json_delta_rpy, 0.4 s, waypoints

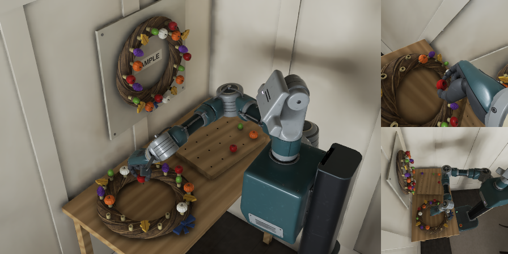R 545 23 156, 4 -14 -99, 99 12 2, 16, tips 15 26 124, 15 68 125, 7 44 66, -10 41 59, -22 41 53. Base. Camera -247 903 1317, 43 -65 -62, -83 -56 0

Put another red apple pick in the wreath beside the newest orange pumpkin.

{"arm": {"position": {"x": 51.7, "y": 135.2, "z": -15.7}, "rotation": {"roll": 8.6, "pitch": 0.6, "yaw": 7.5}, "grip": 0.01, "thumb": {"thumb_x": 1.1, "thumb_y": 5.0, "thumb_z": -1.0}, "index": {"index_x": -0.1, "index_y": -4.4, "index_z": -0.9}, "middle": {"middle_x": 0.0, "middle_y": 0.1, "middle_z": 0.0}, "ring": {"ring_x": -0.2, "ring_y": -0.5, "ring_z": 0.6}, "little": {"little_x": 0.3, "little_y": 0.0, "little_z": -0.1}}, "base": {"forward": 0.1, "left": 0.1, "turn_left": 0.0}}
